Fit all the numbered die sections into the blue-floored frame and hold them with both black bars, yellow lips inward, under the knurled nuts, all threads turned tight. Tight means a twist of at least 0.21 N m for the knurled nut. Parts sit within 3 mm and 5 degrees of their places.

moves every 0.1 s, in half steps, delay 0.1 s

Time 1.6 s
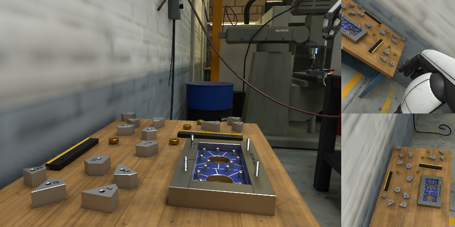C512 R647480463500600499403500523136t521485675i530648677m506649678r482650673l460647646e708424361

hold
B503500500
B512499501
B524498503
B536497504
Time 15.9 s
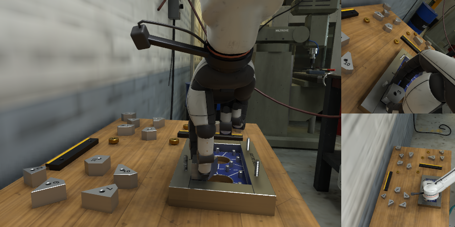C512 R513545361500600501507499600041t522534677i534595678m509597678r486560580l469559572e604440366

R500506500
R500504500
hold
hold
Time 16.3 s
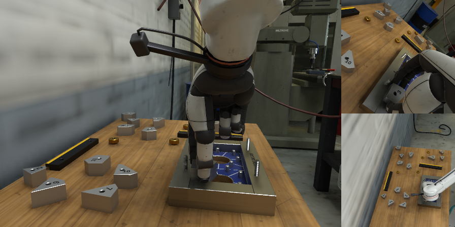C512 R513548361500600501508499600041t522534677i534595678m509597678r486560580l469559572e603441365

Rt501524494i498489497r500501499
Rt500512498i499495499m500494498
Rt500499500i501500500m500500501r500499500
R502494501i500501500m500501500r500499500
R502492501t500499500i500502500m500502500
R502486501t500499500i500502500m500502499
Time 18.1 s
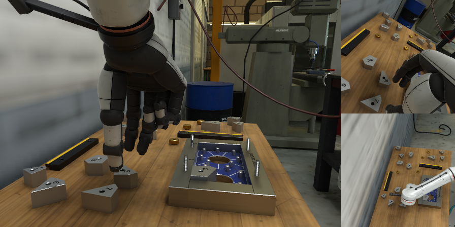C512 R479539351490599505528499596056t521528677i534605678m509605678r486557593l469556584e577462355

R482534497
R496532501
R501520502
R502508501
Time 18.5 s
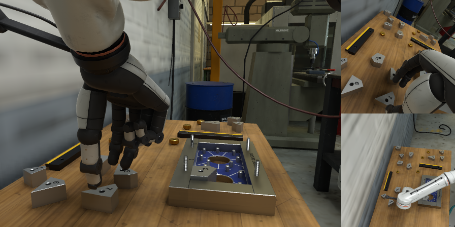C512 R473545350487599505531499595056t521528677i534605678m509605678r486557593l470556585e572468353

hold
hold
R500506500t500503500i500497500m500497500
R498518499t500504500i500498500m500498500
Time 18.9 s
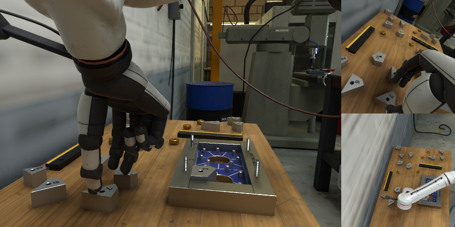C512 R473546350486599505531499595056t521528677i534605678m509605678r486557593l470556585e572468353

R498526499499500498500t501511498i499495499m500495498r500500498l500500497
R500526500t500502500i500499500m500498500r500500501l500499500
R501522502t500507499i499496499m500495499r500500498l500500498
R502518501t499496501i500501501m500501501r500500502l500500501
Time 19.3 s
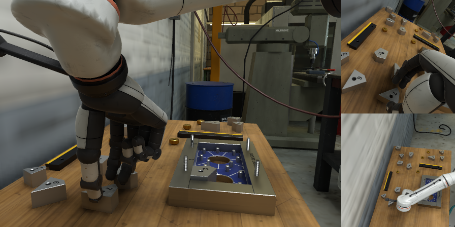C512 R473552349487599505531499595044t522535676i533601678m509601677r486557592l470556583e570471352

R502510501
hold
hold
Rt500503500i500496500m500497500
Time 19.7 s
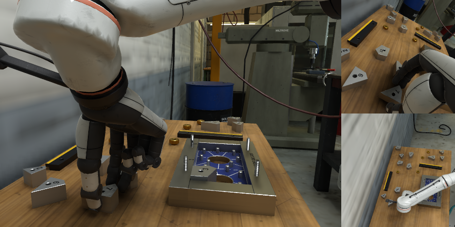C512 R473555349487599505531499595048t521532677i533602679m509601678r486557594l470556584e570471352

Rt500506500i500493500m500495500
Rm500495500
Rt500505500i500493500m500495500
Rt500504500i500493500m500495500
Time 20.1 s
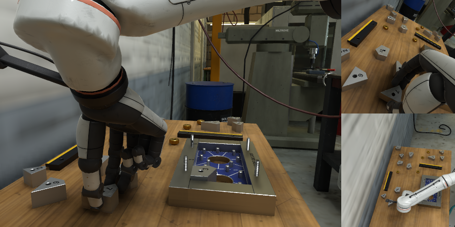C512 R473554349487599505531499595037t521537677i533595679m509597678r486557594l470556584e570471352

Rt500504500i500493500m500495500
Rt500499500i500493500m500500499
Rt500504499i500497499m500497499r500500499
Rt501513497i499494498m500494498r499501496l501500498
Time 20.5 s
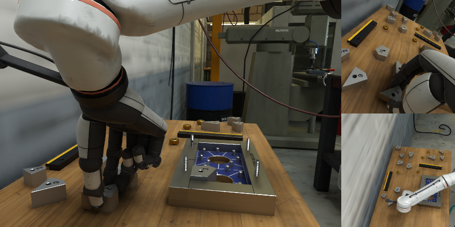C512 R473554349487599505531499595032t521538677i534588679m509594678r486557594l470556584e570471352

Rt502517496i499494497m499492498r500500496l501501496
Rr500500496
Rt501516496i499492498m500492498r500500496l501501496
Rm500493498r500500496l501501497
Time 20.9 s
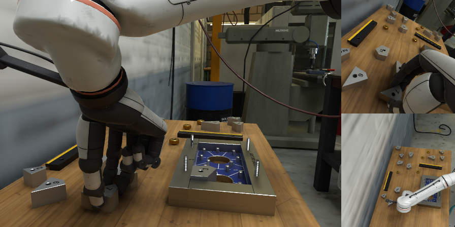C512 R473555349487599505531499595028t521541676i534588678m508593678r486557589l470557580e570471352

Rr500501496l501501497
Rr500501496l500501497
hold
R502496501r499501496l500501497
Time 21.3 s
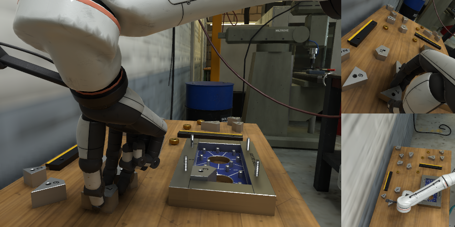C512 R473554349487599505531499595028t521541677i534588678m509592678r486558584l470558576e570471352

R502494501
R502484501t502516496r499501497l500501497
R502468501t502517496i498492497m500492497r500502498
R505446503498498501500t502519495i498491497m500491497
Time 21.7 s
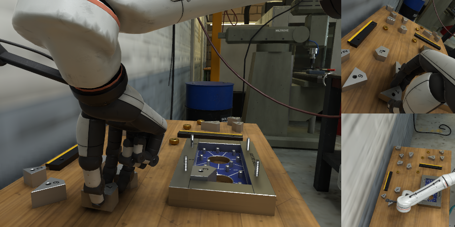C512 R473553349487599505531499595028t521541676i534588678m508592678r486559581l469559573e570471352

R508428506498492501500t502521494i498490496m500490496r500502499
R517426510501476502500t503522494i498489497
R527438515502458501500
R536460517500446500500
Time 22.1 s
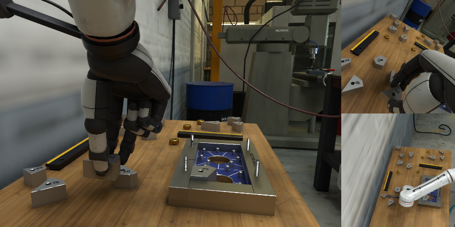C512 R475539350486599503518500598028t521541676i534588678m509592678r486561580l469559572e576463354

R536480519500444500500
R539492520500440500500
R544496523501430502500
R549496526501424502500
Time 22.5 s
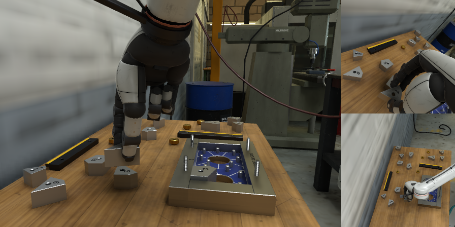C512 R482536354487599496473500596028t521541677i534588678m509592678r486561580l469559572e595446363

R548496524501426502500
R546496523500428500500
R543496521500430500500
R539496520499436502500
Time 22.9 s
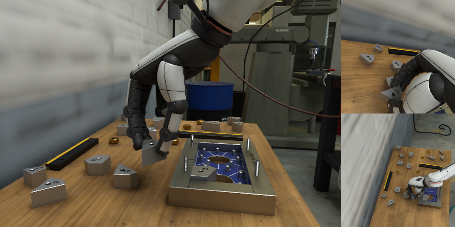C512 R492536358491599490425500566028t521541677i534588678m509592678r486561580l469559572e617435374

R531494516499450502500
R525494514500460500500
R520496513500464500500
R518496514498466501500
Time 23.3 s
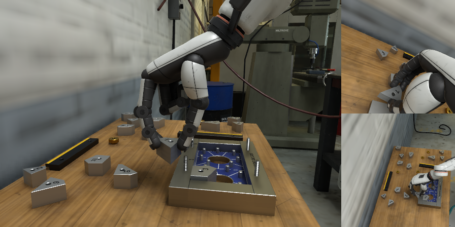C512 R498536361495599488406500534028t521541677i534588678m509592678r486561580l469559572e629433379

R518496514498466501500
R518496512498468501500
R517498510498470501500
R517498510500470500500
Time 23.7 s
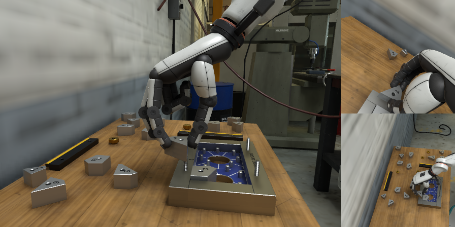C512 R502536363498599486400500509028t521541677i534588678m509592678r486561580l469559572e633432381

R518496512500470500500
R520496511498466499500
R522496511498464499500
R520496511498462501500
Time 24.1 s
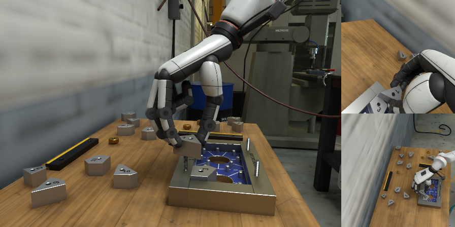C512 R506536366502599487401500484028t521541677i534588678m509592678r486561580l469559572e634432381

R522496511498462499500
R524498512498454499500
R529498515499446498500
R534498518499438498500
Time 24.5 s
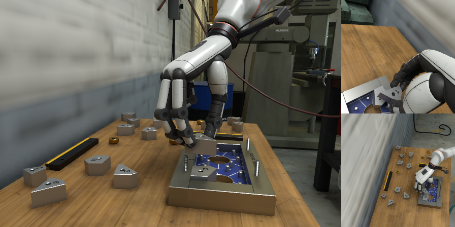C512 R512536368506599488412499453028t521541677i534588678m509592678r486561580l469559572e631432382

R538498519499432496500
R540498518499428496500
R543498519499426496500
R540502518498432494500
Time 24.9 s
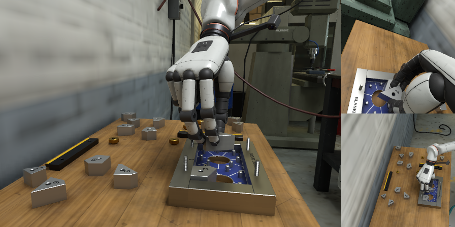C512 R520535372510599493447499415028t521541677i534588678m509592678r486561580l469559572e622434385

R531510514498446494500
R522518511500462494500
R512518507500482494500
R507514502
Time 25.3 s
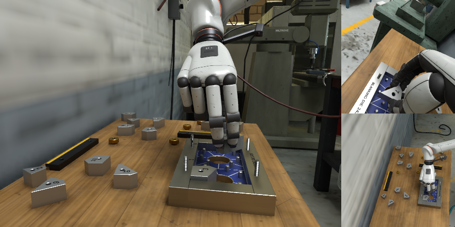C512 R526538375512599497481499402028t521541677i534588678m509592678r486561580l469559572e613436387

R504506501501498496500
hold
Rt502521494i497488496
hold
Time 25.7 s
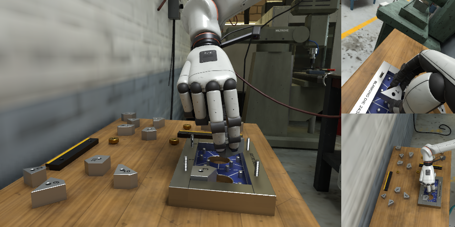C512 R526540375515599497482500402028t521541677i534588678m509592678r486561580l469559572e611437387

hold
hold
R502498499
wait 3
R502498501
R502502501499502502500
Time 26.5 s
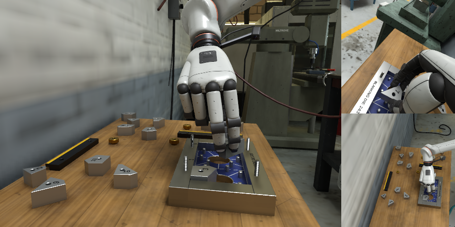C512 R526540375515599497482500402028t521541676i534588678m508592678r486561580l469559572e611437387

R503506503499502504500
R505508505499500504500
R503508503
R502508501
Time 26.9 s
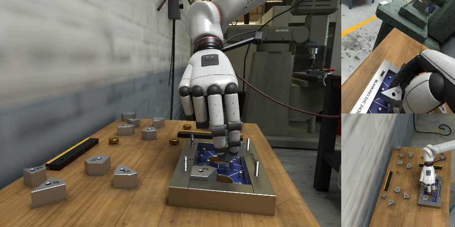C512 R526542375512599496482498402028t521541676i534588678m508592678r486561580l469559572e612436388

R502506499
R502506499
R502506501
R502506501
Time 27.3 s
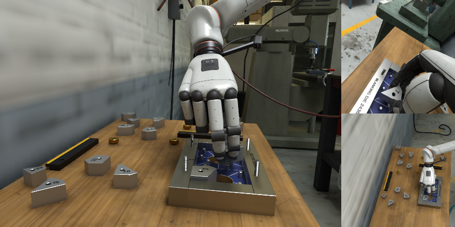C512 R526544375513599496482498402028t521541676i534588678m508592678r486561580l469559572e611437388

R501506502
R500506500
R502506499
R502506501
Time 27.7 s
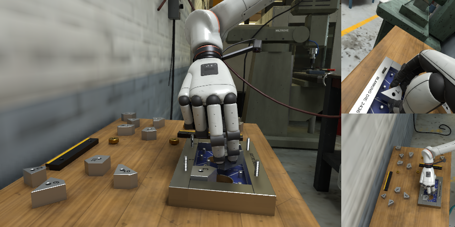C512 R526547375513599496482498402028t521541676i534588678m508592678r486561580l469559572e610437388

R502506501
R502508499
R502508499
R502508501
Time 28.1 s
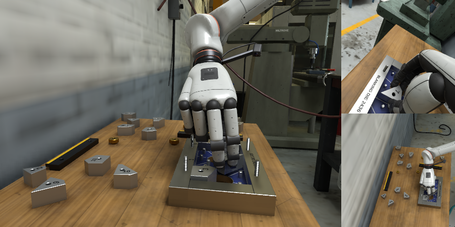C512 R526549375513599496482499402028t521541676i534588678m508592678r486561580l469559572e609437388

R502504501
hold
R502502499
hold
R502496499500500500500
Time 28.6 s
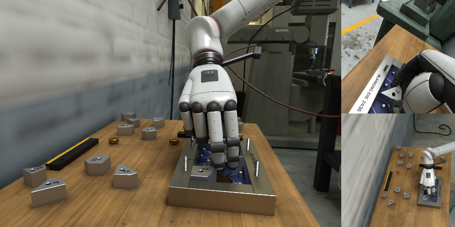C512 R526550375512599495482498402028t521541677i534587678m508592678r486561580l469559572e608437389

hold
R502498499502500499500
hold
hold
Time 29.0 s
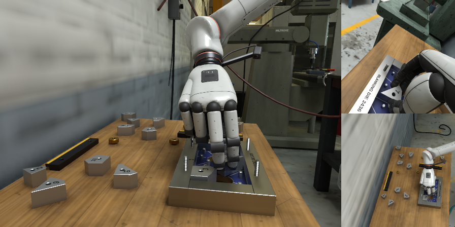C512 R526549375512599496482498402028t521541677i534587678m508592678r486561580l469559572e609437388

hold
R502496499t502518495i498490496m501492497
Rt501508498i499496499m500497499
Rt500499500i500501500m500501500
R502492499
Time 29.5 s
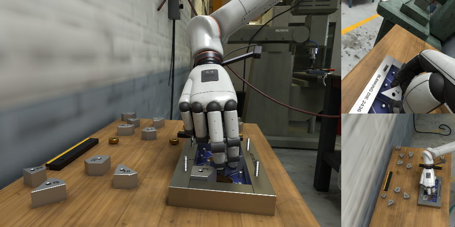C512 R526549375512599496482498402029t521540677i534588678m509593678r486561580l469559572e609437388

R502482499t500499500i500502500m500502500
R502470501t500499500i500502500m500502500
R502452501t500496500i500505500m500504500r500500501l500500501
R501438502t500491500i500512500m500509500r500497504l500499502
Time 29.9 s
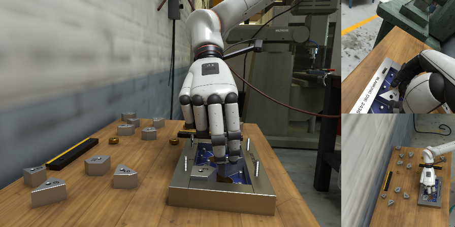C512 R527545375512599496482498402033t521538677i534591678m509595678r486561580l469559572e610437388

R502446501t501493500m500506500r500497509l501497507
R502466499r500500506l501498504
R500484500r500499504l501498507
Rr500500503l501499506
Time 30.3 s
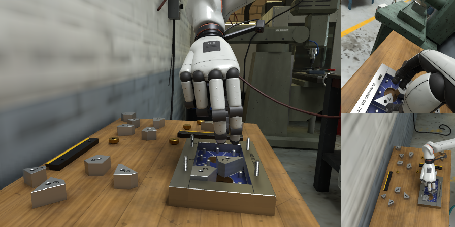C512 R526535375512599496482498402050t521531677i534602678m509602678r486559587l469557578e614435387

R502500501
Rr500500503
Rr500500503l500500501
Rl500500501
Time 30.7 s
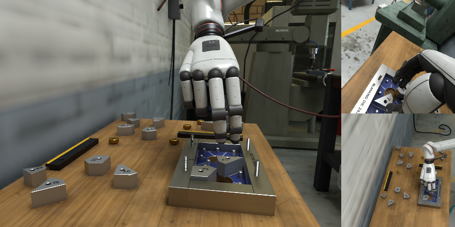C512 R526535375512599496482498402050t521531677i534602678m509602678r486558591l470556584e614436387

Rt500499500i500502500m500499499
Rt500489502i498514502m499487492
Rt500475502i495525502m499465467r500500501
Rt500462500i493534500m500465447r500499501
